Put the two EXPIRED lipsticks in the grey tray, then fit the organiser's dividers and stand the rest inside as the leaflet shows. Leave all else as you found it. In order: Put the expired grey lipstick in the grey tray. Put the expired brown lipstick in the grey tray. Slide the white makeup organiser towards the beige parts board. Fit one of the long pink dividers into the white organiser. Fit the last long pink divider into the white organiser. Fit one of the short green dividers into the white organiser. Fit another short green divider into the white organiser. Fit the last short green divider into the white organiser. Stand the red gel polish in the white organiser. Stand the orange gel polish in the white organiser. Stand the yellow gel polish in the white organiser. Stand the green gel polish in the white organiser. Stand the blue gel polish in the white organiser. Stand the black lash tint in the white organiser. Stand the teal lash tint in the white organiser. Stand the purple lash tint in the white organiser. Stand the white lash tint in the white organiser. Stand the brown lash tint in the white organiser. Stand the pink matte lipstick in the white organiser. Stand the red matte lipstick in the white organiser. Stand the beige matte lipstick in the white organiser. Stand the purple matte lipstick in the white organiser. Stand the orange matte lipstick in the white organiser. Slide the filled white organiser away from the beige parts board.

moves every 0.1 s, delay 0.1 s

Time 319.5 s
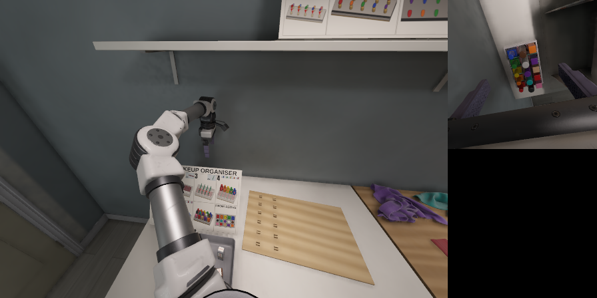C535 R481611407499600500487500401110e461548319

done
